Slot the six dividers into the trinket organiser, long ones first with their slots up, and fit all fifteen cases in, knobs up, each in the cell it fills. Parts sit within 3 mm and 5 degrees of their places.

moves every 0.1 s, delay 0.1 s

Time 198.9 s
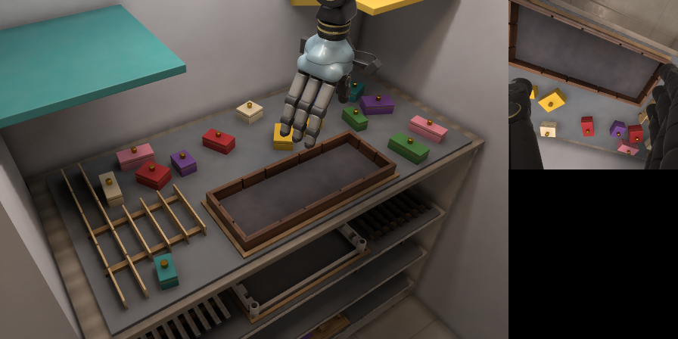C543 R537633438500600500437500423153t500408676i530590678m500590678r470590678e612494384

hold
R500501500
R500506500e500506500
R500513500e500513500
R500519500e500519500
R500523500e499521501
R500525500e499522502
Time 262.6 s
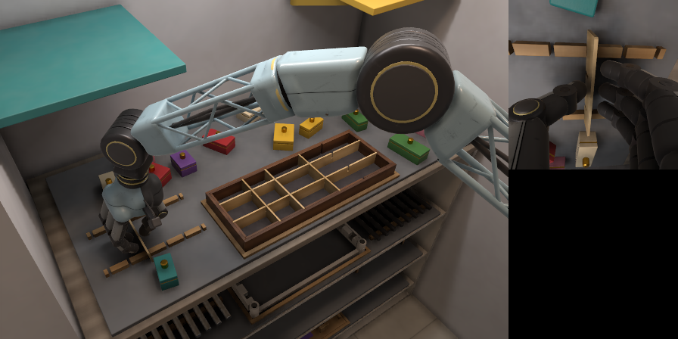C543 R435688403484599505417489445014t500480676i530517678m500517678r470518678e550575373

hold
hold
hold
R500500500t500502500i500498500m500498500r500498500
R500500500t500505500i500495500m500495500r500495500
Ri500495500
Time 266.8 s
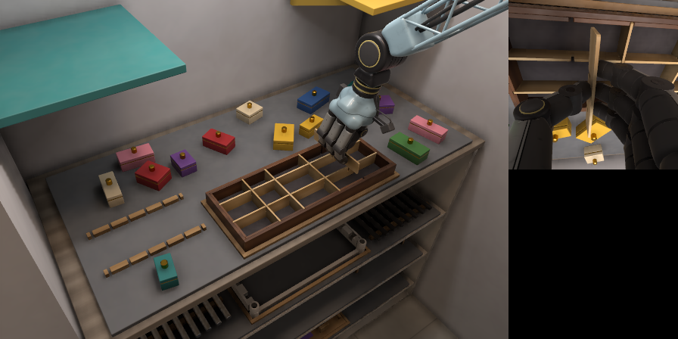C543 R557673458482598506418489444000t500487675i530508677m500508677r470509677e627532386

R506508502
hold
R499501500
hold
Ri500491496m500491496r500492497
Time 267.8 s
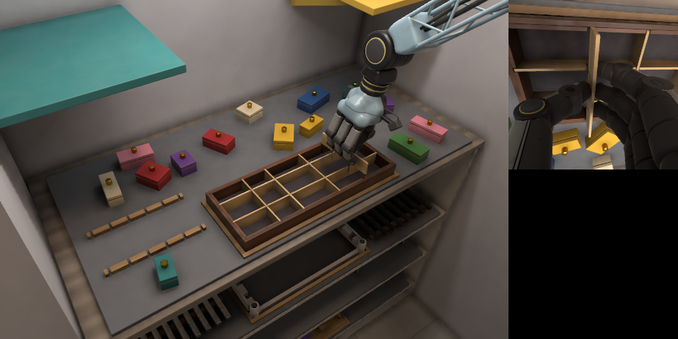C543 R561676460482598496417483446000t500487675i530508677m500508677r470509677e629535391

R498506501
R498506502
hold
hold
hold
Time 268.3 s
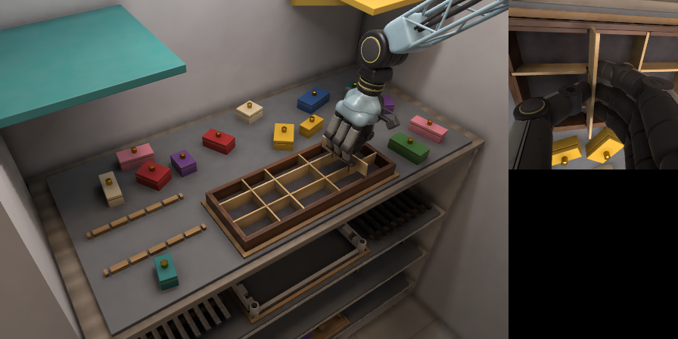C543 R561678460484598492417482447000t500487675i530508677m500508677r470509677e628538395

R499500502
R499497502
R499495502501500501500
R499494501502500502500
R498495501504500502500
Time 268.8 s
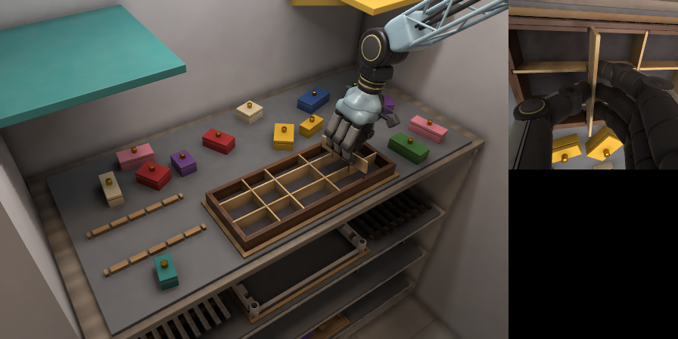C543 R561676460484598492417482447000t500487675i530508677m500508677r470509678e629537395

R497497502505500503500
R498501502505500503500
R499505502505500503500
R499506502
R499506502
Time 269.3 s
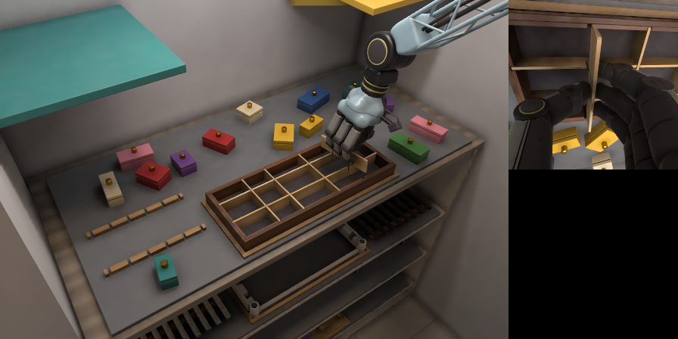C543 R560677460480598499418483446000t500487675i530508677m500509677r470509678e630535392

R499504502
hold
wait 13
Rt500515493r500490496
hold
hold
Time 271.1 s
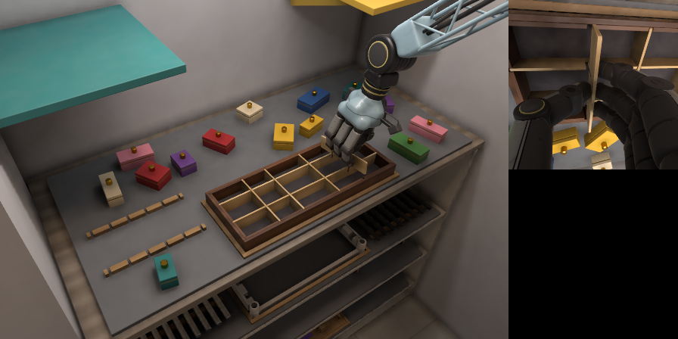C543 R560677460479598500418483445000t500487675i530508677m500509677r470509678e630535392

R498504504498500498500
R497506505495499495500
R497509505494498494500
R497509504495499496500
R498508503497500498500
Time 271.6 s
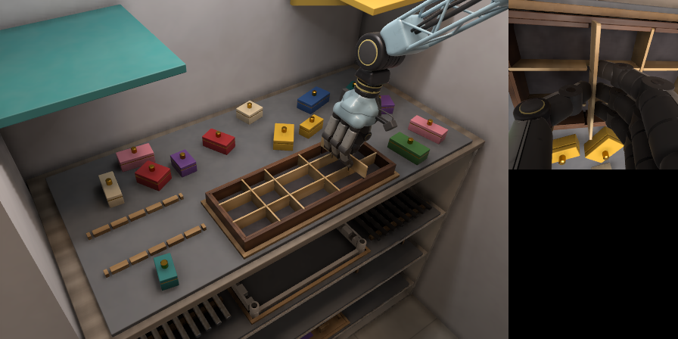C543 R560679461485599493418484445000t500487675i530509678m500509677r470509678e627538395

R499508503
R499505502
hold
hold
R500501501500501500500
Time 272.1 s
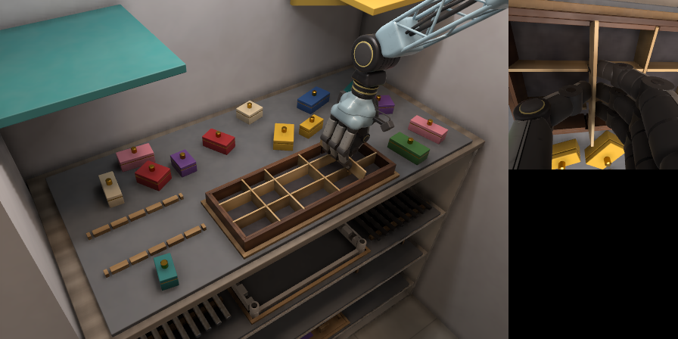C543 R559681462486599491418484445000t500487675i530509678m500509677r470509678e626540398

R501500501501502500500t500510496i500493497m500494497r500493497
R503501499t500507498i500495498m500495498r500495498
R504501496500501500500t500505499i500496498m500496498r500496498
R504501495t500503499i500497498m500497498r500497498
R504501494t500503499m500498499
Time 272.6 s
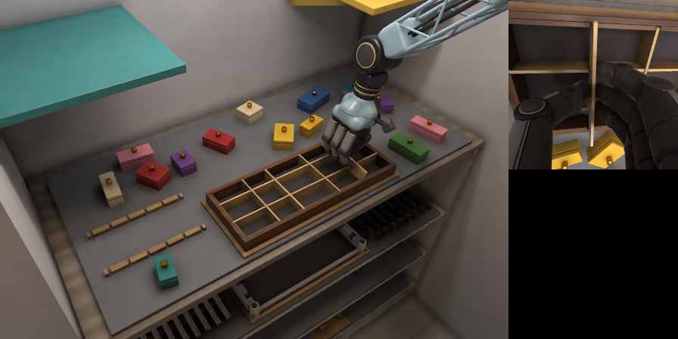C543 R560681461486599493417484447000t500486675i530509678m500509677r470510678e626539397

Rt500503499i500497499
Rt500503499i500498499r500498499
R501500499
Ri500498500
R501500499500500499500
R500501498500500497500t500507498i500496499m500496499r500496499
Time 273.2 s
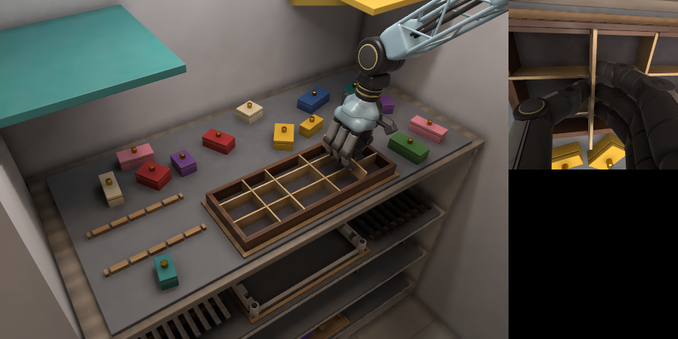C543 R561682460486599492417484447001t500485676i530509677m500509677r470510677e627539397

R499503498500501494500t500510496i500494497m500494498r500494498
R498507499498500494500
R499511500497500496500t500510496
R500513501497500498500
R500512500
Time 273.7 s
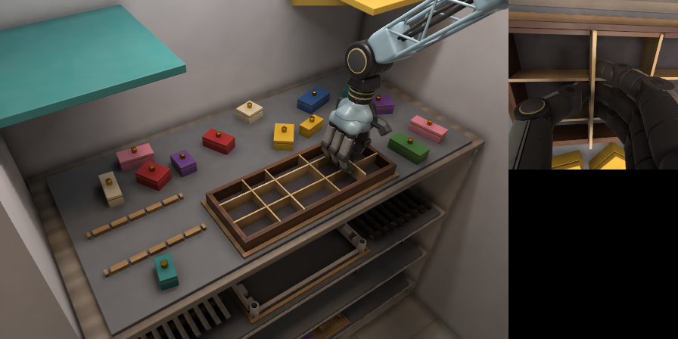C543 R561685460494599489415489448000t500486676i530508677m500509677r470509677e622541399

R500510500
R500507500
hold
hold
hold
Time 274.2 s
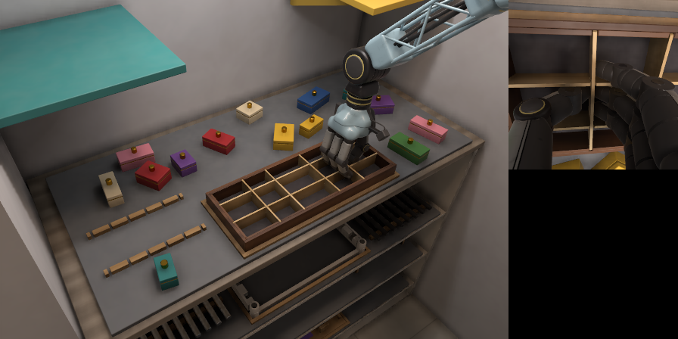C543 R561689460494599489415489448000t500486676i530508677m500509677r470509677e621544401

Rt500505498i500497499m500497499r500497499
Rt500499500i500499500m500499500r500499500
R500500500i500501500m500501500r500501500
Rr500501500
R500500500t500499500i500501500m500502500r500502500
Ri500502500
Rt500495500i500506500m500506500r500505500
Ri500506500m500506500r500506500
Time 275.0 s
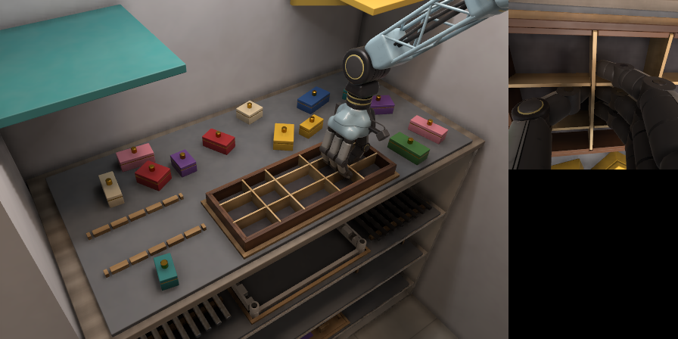C543 R561689460494599489415489448004t500484676i530510677m500511678r470511678e621544401

Ri500506500
R500498500t500499500i500503501
R500489500m500502501
R500478500
R497465502r500501500
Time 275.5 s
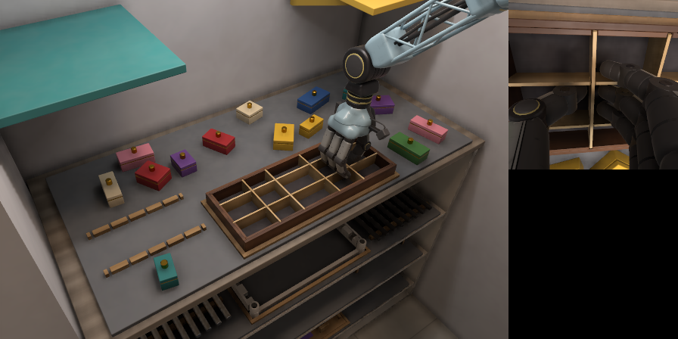C543 R561687460494599489415489448014t500480676i530517678m500516678r470517678e621543400

R493458506
R488467511
R485483514i500501500
R489496511
R496499505
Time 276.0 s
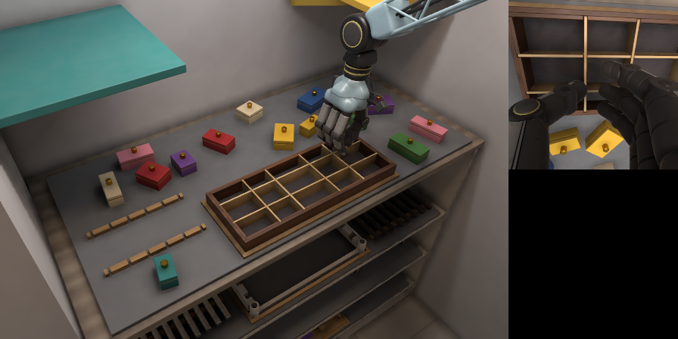C543 R556671464494599489415489448015t500480676i530517678m500517678r470518678e622540396

hold
R500500500
hold
hold
hold
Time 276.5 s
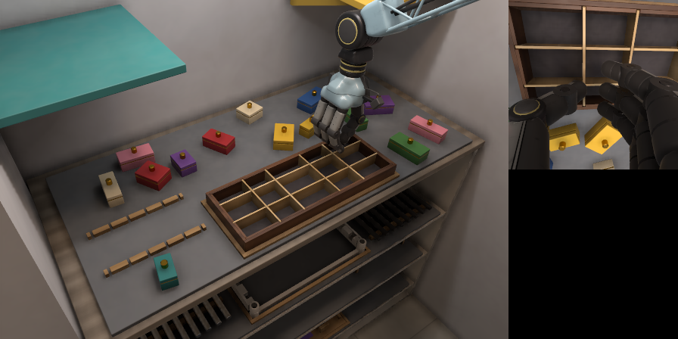C543 R555670465494599489415489448015t500480676i530518678m500517678r470518678e621540397

R500499500e497502496
Re498505494
R500500499e501508494
R500501500e502507496
hold
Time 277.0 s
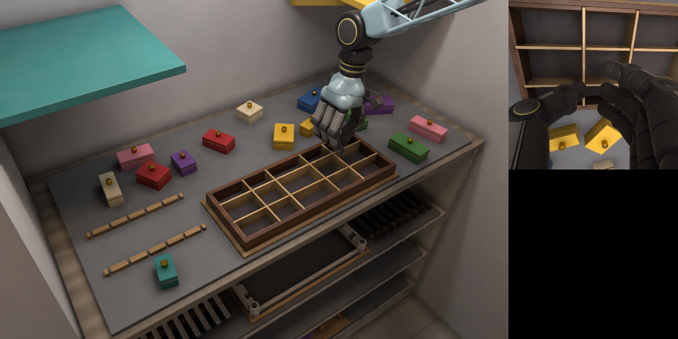C543 R555671465494599489415489448015t500480676i530518678m500517678r470518678e621542395

R500499500
hold
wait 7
Rt500499500i500503501m500502500r500503501
Rt500484505i500521506m500516504r500521506
Rt500458507i500558504m500542506r500556504
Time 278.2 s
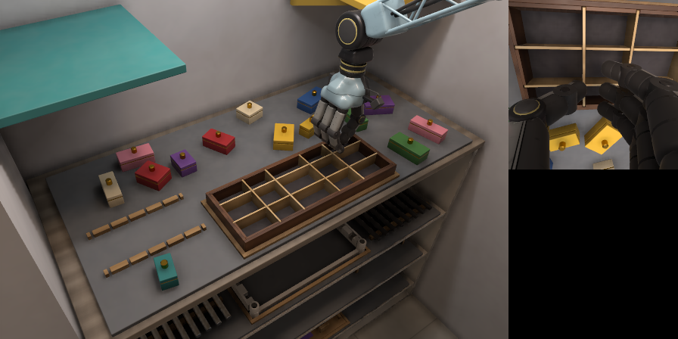C543 R555670465494599489415489448015t500480676i530518678m500518678r470518678e621543395

Rt500437502i500584490m500559502r500585490
Rt500442496i500581476m500556496r500575481
Rt500461492i500546480m500536493r500554476
Ri500520488
Rt500491496i500512491r500515489
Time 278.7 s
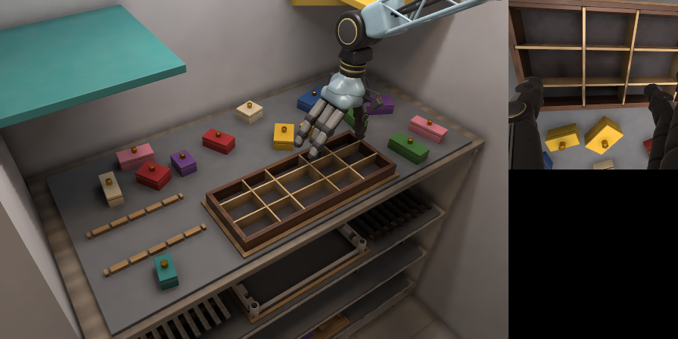C543 R555670465494599489415489448146t500416679i530613667m500584680r470610668e621543395

Rt500496498i500509492
R499500501t500500499m500498500
R498499502500499499500t500505500m500494500
R496498503500498499500t500508500m500491500
R494497505500497500500t500510500m500490500
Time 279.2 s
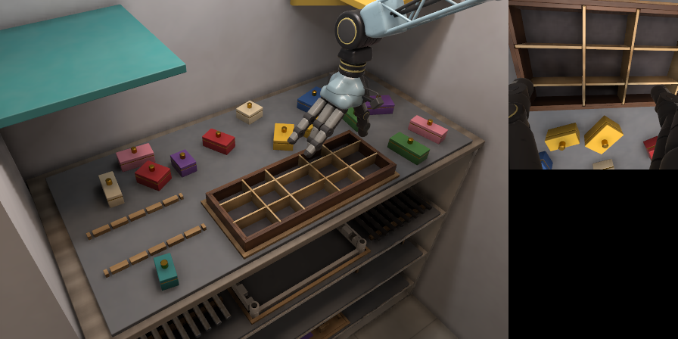C543 R555670465495599489416489447153t500410676i530620661m500587679r470624657e621543395

R492498507500497500500t500510499m500490499
R491499508500497499500t500509499m500490499
R489499509500496498500t500507500m500490500
R488499511500495498500t500506500m500489500
R487500512499494499500t500507500m500489500
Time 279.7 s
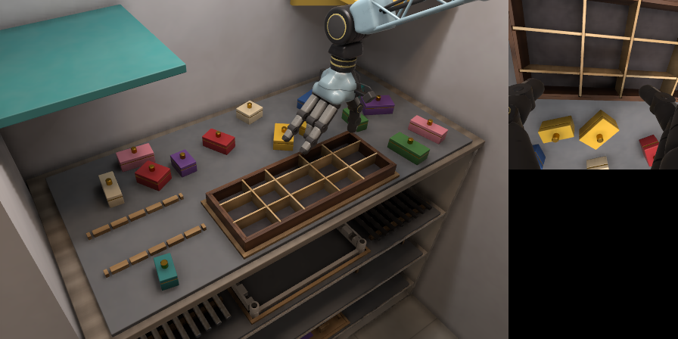C543 R550669469497599488419491442123t500424676i530619662m500571678r470625657e618547398

R486500513500494499500t500507500m500488500
R486499513500494499500t500508500m500489500
R485499513500494498500t500508500m500488500
R485500514500494498500t500509499m500488498
R486501514500494499500t500509500m500488493
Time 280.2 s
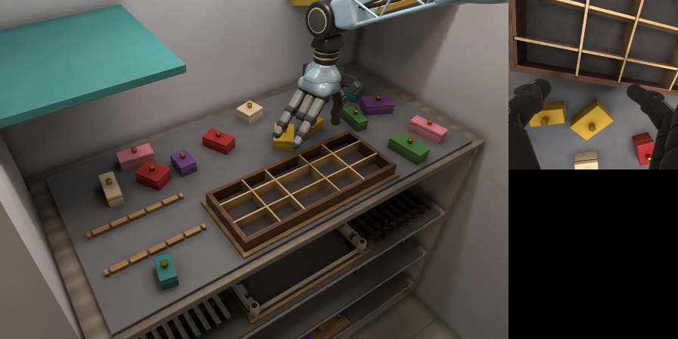C543 R543669476501599487426492434097t500434676i530619662m500554678r470625657e612554405

R486500512500494499500t500509500m500489488
R486500513500494499500t500509500m500490485
R485501513500494498500t500510500m500490489
R486502513500494498500t500509498m500490494
R485502513501494499500t500510492m500490498
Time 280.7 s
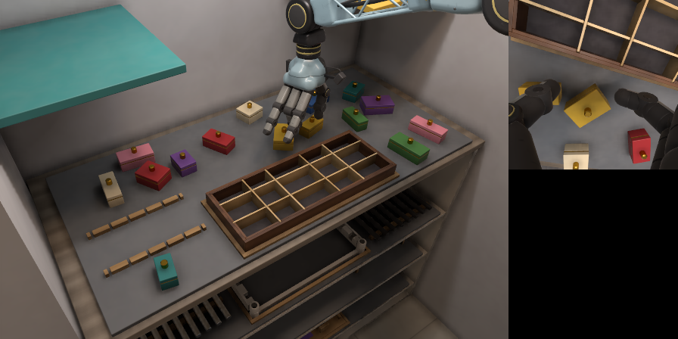C543 R536669483505599487434494426066t500446676i530619662m500535662r470625657e605562411

R486503513501494499500t500511487m500494499
R486504512500494498500t500511484m500495500
R486506512500494498500t500511488m500497500
R487509511501494498500t500509494m500498500
R489510510501494499500t500507498
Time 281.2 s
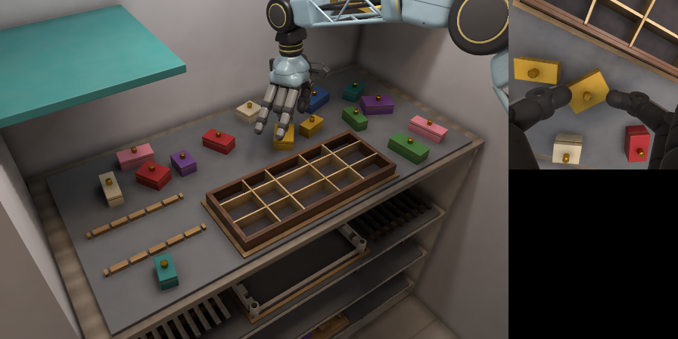C543 R528671490510599488442496418038t500464660i530619662m500525660r470625657e597573417

R490511509501494499500t500506500
R493512506501495499500t500505501
R495512504500496499500i500505496
R497510503500497499500
R498509502501497499500
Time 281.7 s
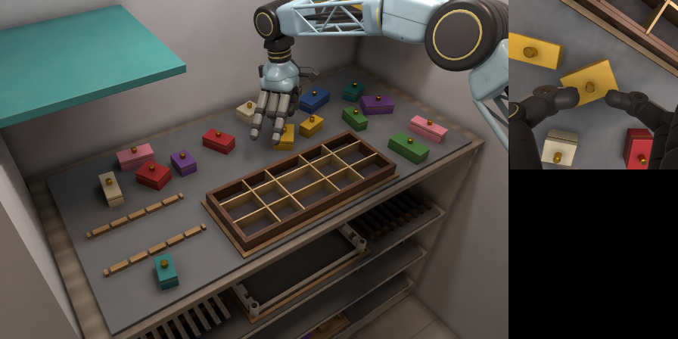C543 R523677494513599489451497413029t500472658i530619662m500524660r470625657e591582420

R499508500501497500500t500501500i500504496
R500505499500498500500
hold
Ri500504496
hold
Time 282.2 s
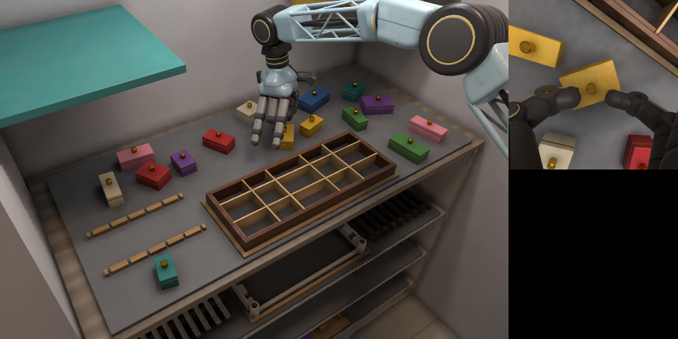C543 R523681495515598490454498411028t500473658i530621660m500524660r470625657e590584420

R500500500
R500504500t500503500i500503497m500497500
R500513500t500505500m500495500
R500519500m500495500
R500518500t500504500m500495500
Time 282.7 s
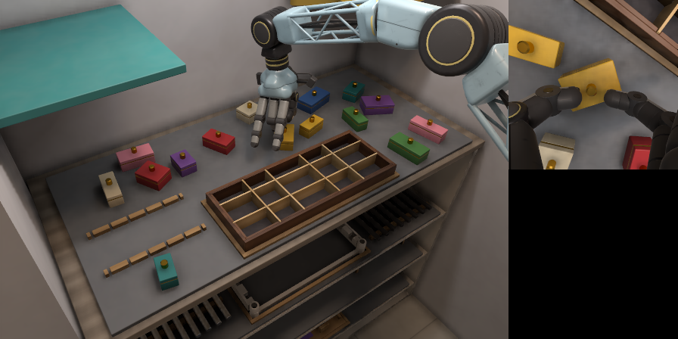C543 R523683495515598490454498411024t500475658i530621660m500522660r470625657e590584421

R500511500t500503500m500495500
R500505500t500503500m500495500
Rt500503500m500495500
Rt500503500m500499500
Rt500502498i500503497m500495497r500499501
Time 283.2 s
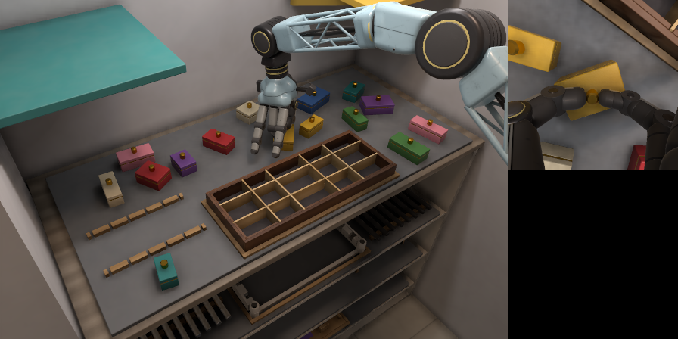C543 R523688495515598490454498411012t500480658i530620661m500515661r470625657e589586422

Rt500506496i500499500m500488493r500496504
Rt500509494i500496503m500481489r500492507
Ri500494505m500483490r500491507
R500501500t500509496i500495504m500483491r500492506
R500497500500501500500t500506498i500496503m500489495r500492506
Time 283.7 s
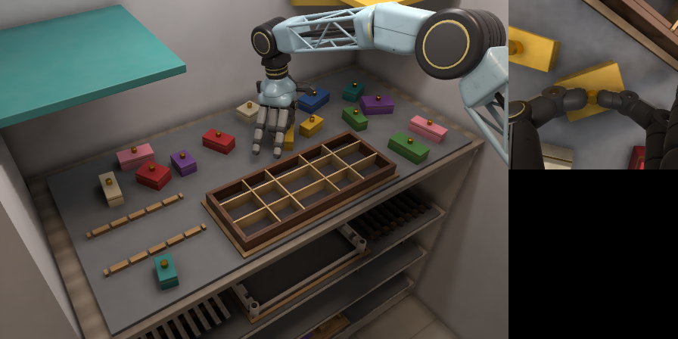C543 R523688495515598490454498411009t500481656i530612667m500514659r470616664e589586422

R500486499500503500500t500504499m500492497r500492505
R498474495500506501500i500497502r500492505
R494465484500510502500r500493505
R490466472499513502500t500505498m500490495r500492504
R486475460499515502500t500506497m500488493r500495503
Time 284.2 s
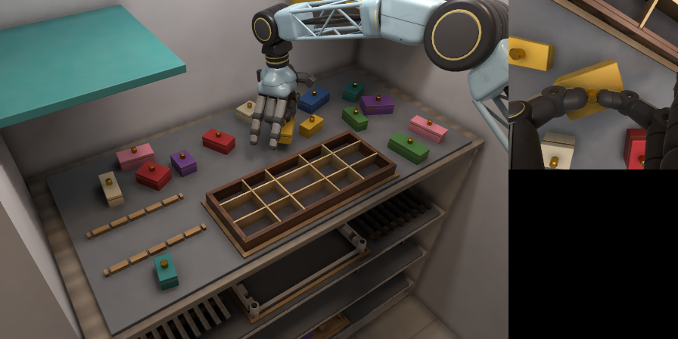C543 R521677490511599489444497417010t500481657i530608670m500514660r470606671e591581419

R483486454499516502500t500507496m500486492r500499500
R482493451499516502500t500509496i500499500m500484491r500498501
R482497451498515502500t500510495m500483490
R482499450499515502500i500498501m500482489
R482500451499516503500i500495503r500497501
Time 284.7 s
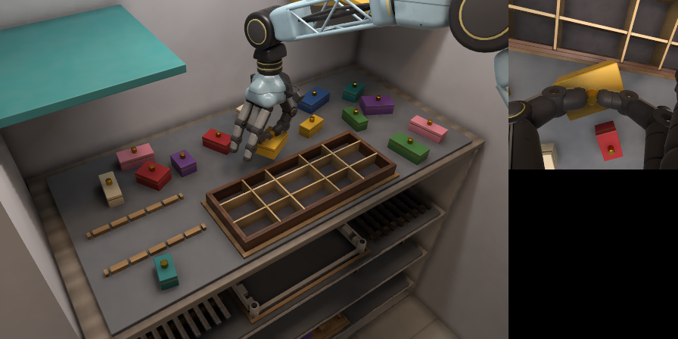C543 R512672465504599485423494437009t500481657i530606671m500513660r470600674e592565407

R482499450499516503500i500494503
R482499451499515503500
R482499450500515503500i500497501r500497501
R483499450500515502500i500496502
R483500451500515502500
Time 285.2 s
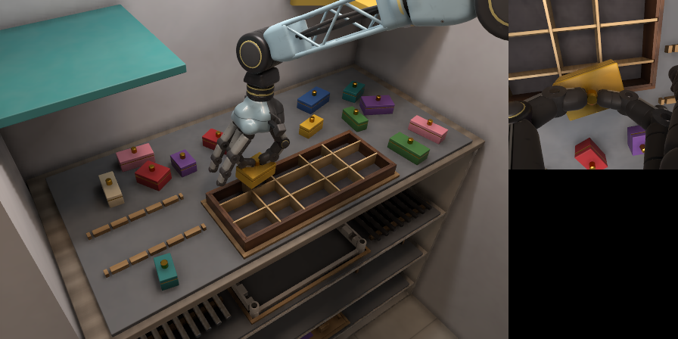C543 R501672438495599486408489462009t500481657i530600674m500513660r470596676e592554393

R484503457500514503500i500496502
R488507468500510502500
R493508481500507501500
R497505492
Rt500509496i500498500m500484491
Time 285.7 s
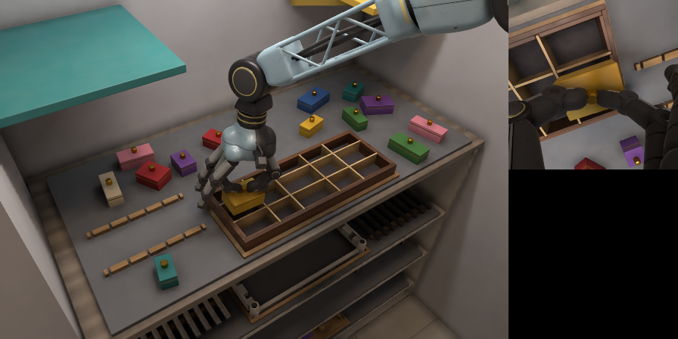C543 R495675421489599488403487481009t500481657i530596676m500513660r470595676e590548382

R500499500t500506497i500498501m500488493r500498501
Rt500504499i500498501m500492496
Ri500499500
Rr500500499
R500501501500500501500t500504498i500501499r500501500
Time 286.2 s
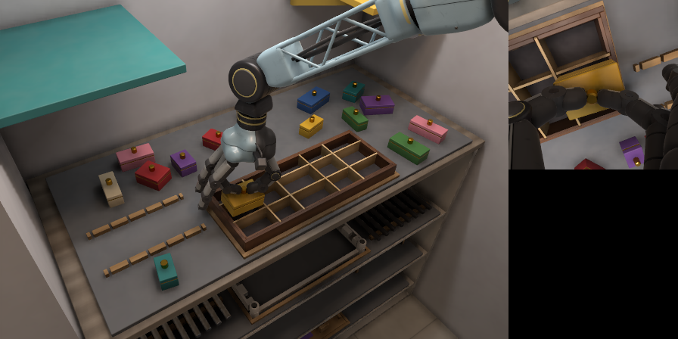C543 R495674421489599488403487481010t500481658i530593677m500514660r470593677e590548382

R500503502500499502500
R500505501
R501506500
R502505499
R504503499
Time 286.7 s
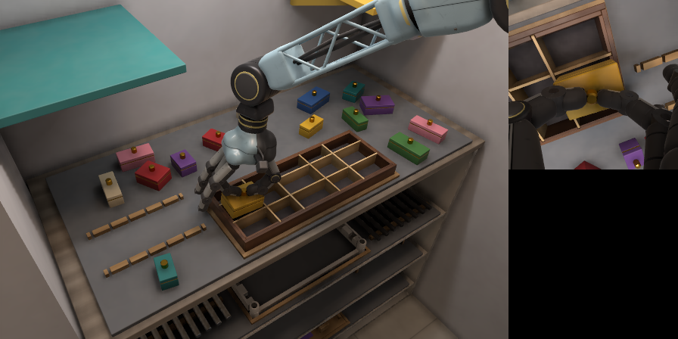C543 R494677421488598488403485480010t500481658i530594676m500514660r470595677e590548383

R503504500499500498500
R499508501498500494500t500505498m500491495
R496514502497500492500t500506497m500489494
R495518501497500492500t500507496m500487492
R496516501498500494500t500508496m500485491
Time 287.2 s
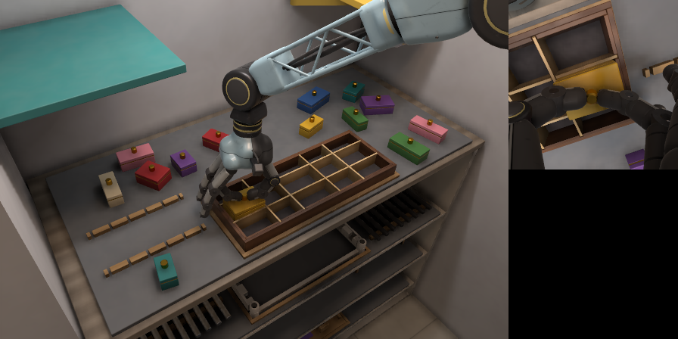C543 R495682421496599484402493480010t500481657i530594676m500514660r470595677e586552385

R498512501499500497500t500509495m500484490
R500507500t500510495m500482489
hold
Rt500511495m500481489
hold
Rt500510496m500484491
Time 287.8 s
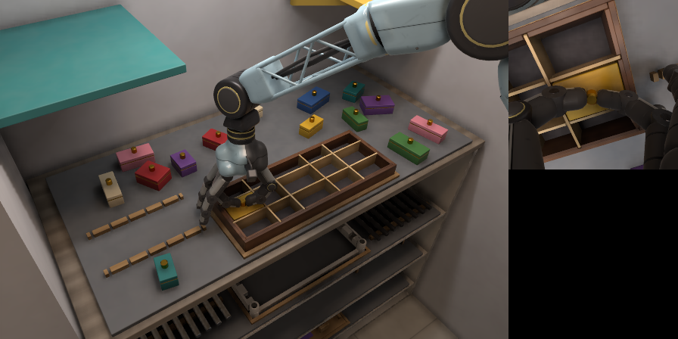C543 R494686422500599483402496481009t500481657i530594676m500513660r470595677e581557388

R500500500t500504498m500493496
R500501500t500499500m500499500
R500501500m500500499
Rt500499500m500500499
Rt500499500m500500499
Rt500497500i500502499m500502500r500502499
Rt500493501i500509496m500508500r500509496
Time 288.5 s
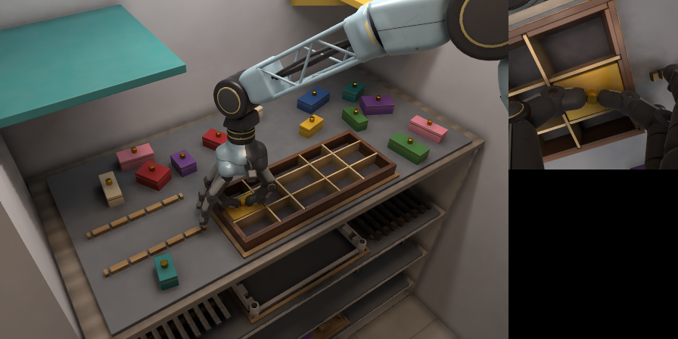C543 R494686422500599483402496481013t500480657i530594676m500515660r470595677e581557388

Rt500490502i500516491m500511500r500517491
Rt500490502i500517490m500508500r500517490
Rt500491502i500516490m500503500r500513491
R500499500i500512492r500510493
R499490498t500494501i500509493r500511491
